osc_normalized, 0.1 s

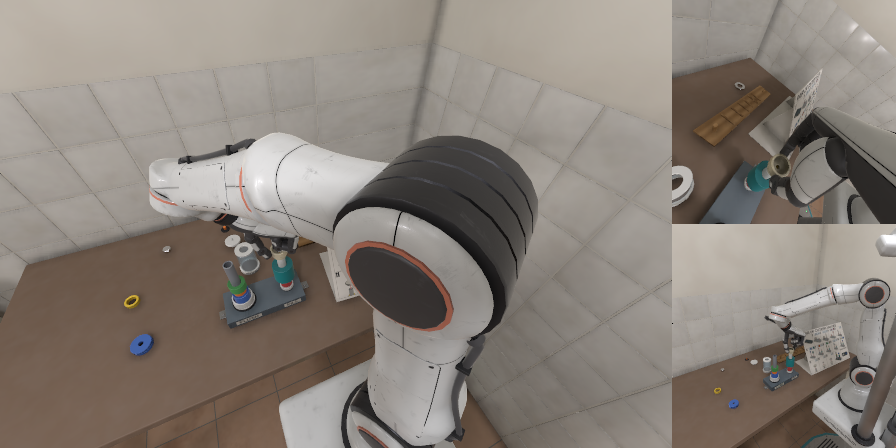R 471 85 209, 2 1 -100, 8 -100 -1, 19, tips 21 37 176, 22 95 178, 9 61 95, -14 57 85, -30 58 77. Base. Camera 15 125 737, 64 -28 -71, -40 -92 0

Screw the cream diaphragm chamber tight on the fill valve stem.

[0.000, -0.001, -0.004, -0.003, -0.005, -0.334, 0.93, 0.000, 0.000, 0.000, 0.000, 0.000, 0.000, 0.000, 0.003, -0.008, -0.003, 0.002, -0.008, -0.002, 0.002, -0.007, 0.000, 0.000, 0.000]
